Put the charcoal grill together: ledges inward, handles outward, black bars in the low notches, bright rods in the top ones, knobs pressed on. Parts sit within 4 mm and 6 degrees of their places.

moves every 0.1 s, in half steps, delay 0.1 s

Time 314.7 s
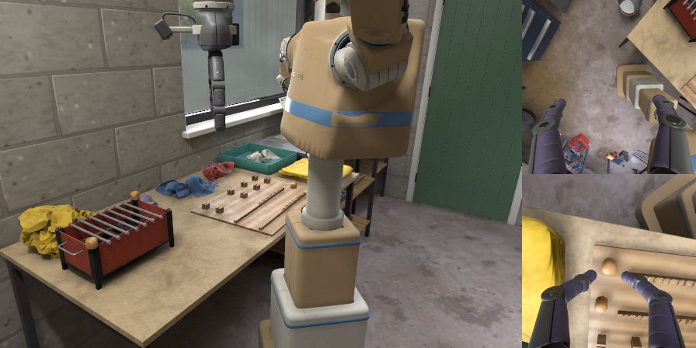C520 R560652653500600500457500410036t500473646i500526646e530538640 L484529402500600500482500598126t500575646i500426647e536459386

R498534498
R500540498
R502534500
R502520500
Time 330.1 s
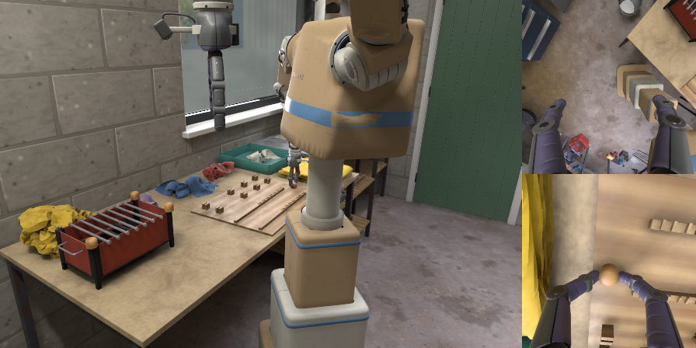C520 R539661667500600500457500410023t500480645i500520646e526545637 L484529402500600500482500598126t500575646i500426647e536459386

R502424498t500535479i500451465
R502408498t500534481i500452467
R504402498500500500500t500533482i500452468
R502402498i500451467
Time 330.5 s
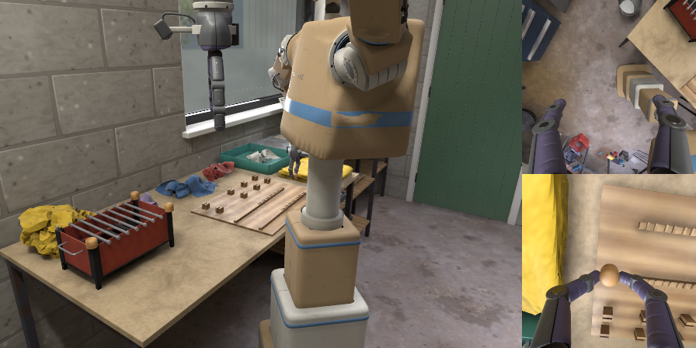C520 R539646667500600501457501410022t500481645i500520646e521525643 L484529402500600500482500598126t500575646i500426647e536459386

R502402498
R502404498
R502418498
R502432498
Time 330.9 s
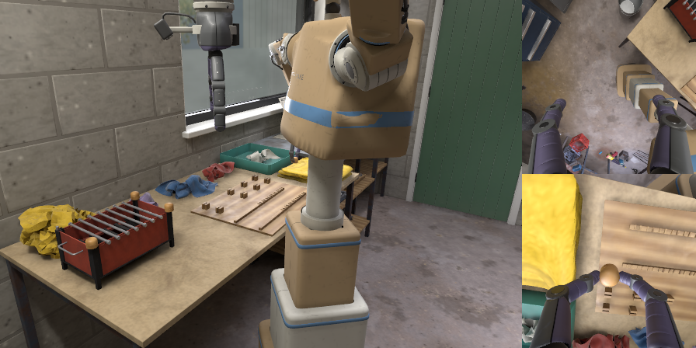C520 R539626667500600501457501410022t500481645i500520646e522505645 L484529402500600500482500598126t500575646i500426647e536459386

R502462498
hold
hold
hold
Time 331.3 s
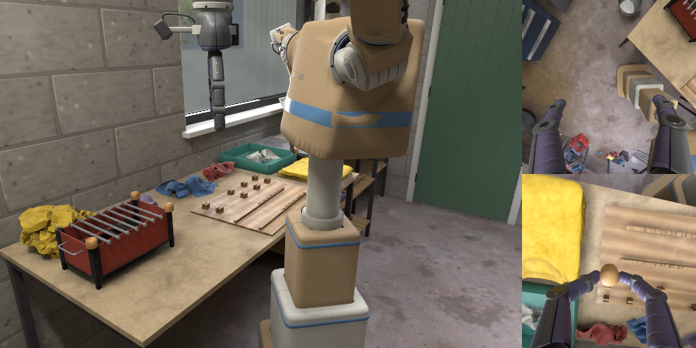C520 R539620667500600501457500410022t500481645i500520646e522501645 L484529402500600500482500598126t500575646i500426647e536459386

hold
hold
R504498498
hold
hold
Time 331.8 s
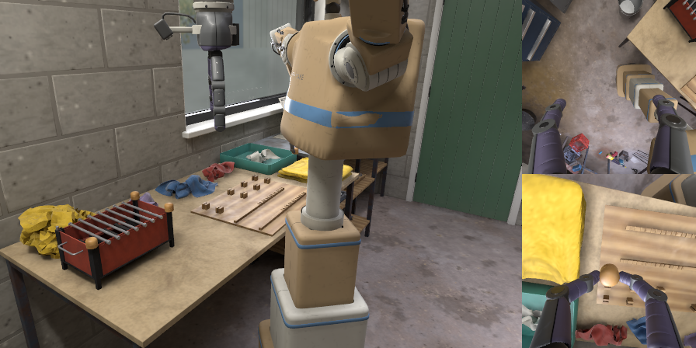C520 R539620667500600500457500410022t500481645i500520646e522501645 L484529402500600500482500598126t500575646i500426647e536459386

hold
B501501502
B505504510
B510508521
B515513533
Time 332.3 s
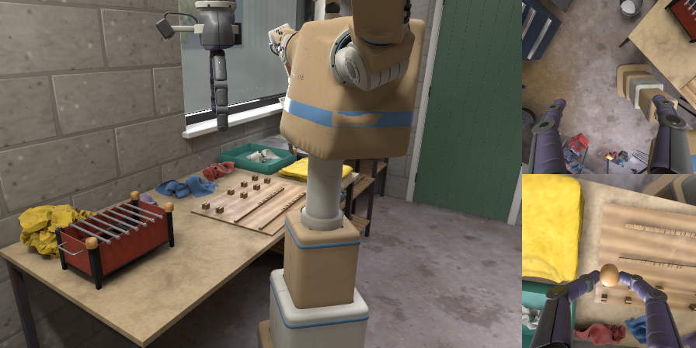C520 R533620665499600500460500408022t500481645i500520646e516501642 L486529399500600499480501598126t500575646i500426647e538459383

B520517544
B525521553
B529525563
B532529570
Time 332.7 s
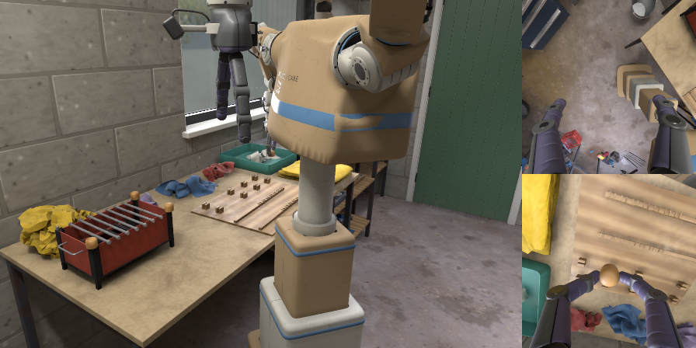C520 R502620651500600500474500403022t500481645i500520646e489500626 L494529380500600500465500594126t500575646i500426647e548459373

R502496498 B534532576
B536533580
B536533582
B536534582
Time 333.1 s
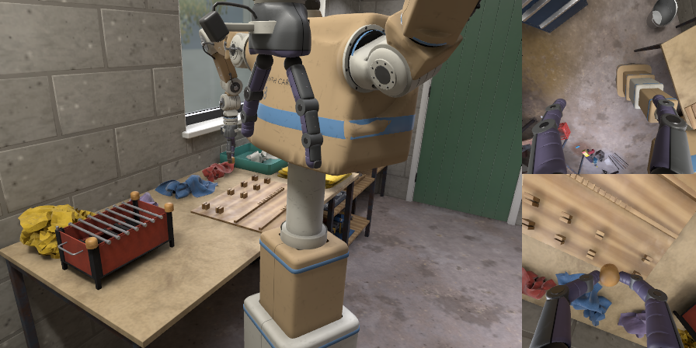C520 R458620620500600500496500400022t500481645i500520646e451500593 L512530355500600500445500584126t500575646i500426647e566459360

B536534581
B535532578
B533530574
B531528567
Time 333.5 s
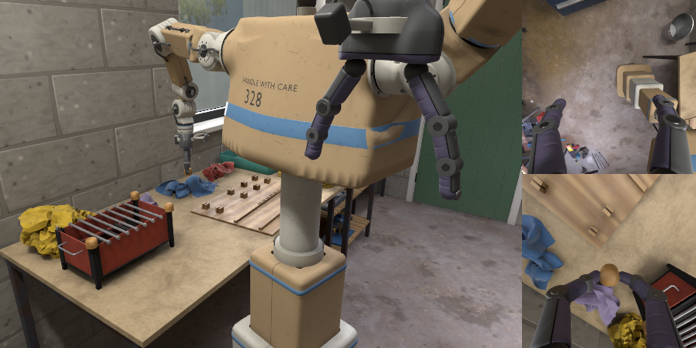C520 R424620581500600500519500402022t500481645i500520646e423501553 L536530335500600500428500569126t500575646i500426647e587459352

B527524559
B523520551
B519516541
B514512529
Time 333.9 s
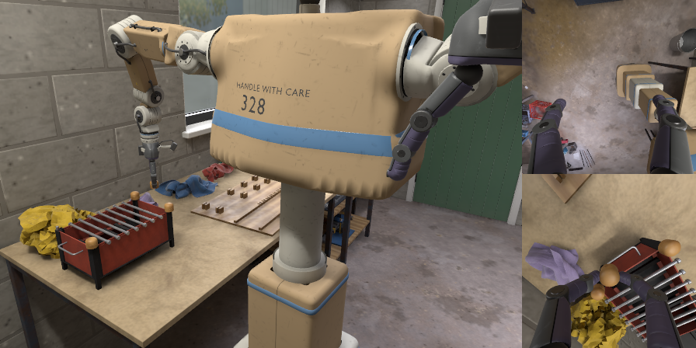C520 R406620551500600500534500406022t500481645i500520646e409501523 L554530324500600500418500557126t500575646i500426647e602459350

B508507518
hold
hold
hold
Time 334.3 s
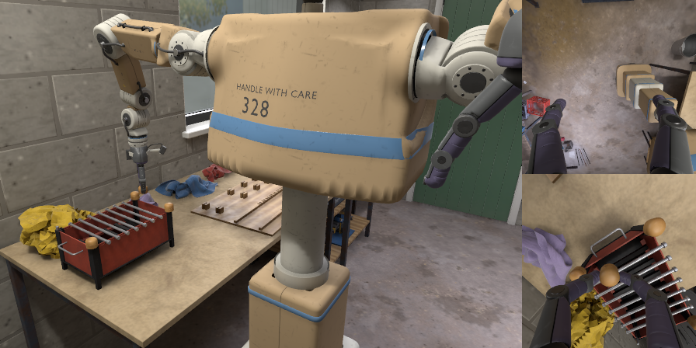C520 R402620544500600500537500407022t500481645i500520646e406501516 L558529323500600500416500555126t500575646i500426647e605459349

hold
hold
hold
hold
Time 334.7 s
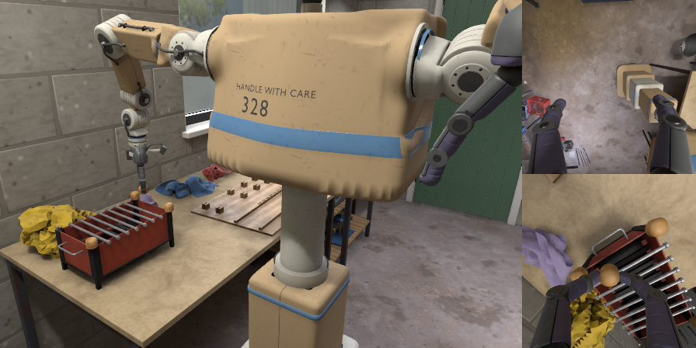C520 R402620544500600500537500407022t500481645i500520646e406501517 L557529322500600500416500555126t500575646i500426647e604459349

hold
hold
hold
R489484491500506500500
